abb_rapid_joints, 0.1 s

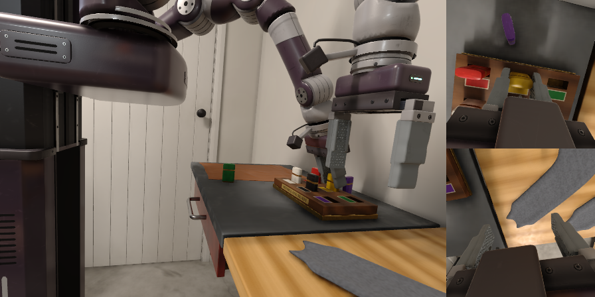R joints 22 28 25 109 0 17 -22, 375 -315 931, 0 0 -100, 0 -100 0, 94. L joints -37 64 10 77 -51 17 84, 521 -92 855, 38 0 -92, 0 -100 0, 35. Torso joints 775. Base. Camera 122 -559 978, 23 97 -12, 97 -23 7
T_ROB_R: MoveAbsJ [21.8,28.3,25.5,109.0,-0.2,17.2,-21.6], vmax, fine, tool0;
T_ROB_R: g_MoveTo 94.0;
T_ROB_L: MoveAbsJ [-36.9,63.6,9.7,77.2,-50.7,17.4,84.3], vmax, fine, tool0;
T_ROB_L: g_MoveTo 34.7;
Set_torso [775.5];
Set_base [0.0,0.0,0.0];

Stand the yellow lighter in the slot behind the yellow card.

T_ROB_L: MoveAbsJ [-36.8,63.7,9.6,77.3,-50.4,17.5,83.9], vmax, fine, tool0;
T_ROB_L: g_MoveTo 47.7;
